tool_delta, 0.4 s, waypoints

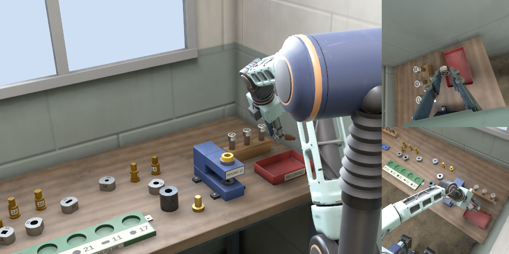R 231 718 1447, 28 85 44, 51 26 -82, 27. Base. Camera 862, -2 43 90, 100 4 0

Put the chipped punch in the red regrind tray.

R483510529496503475482 B500500500
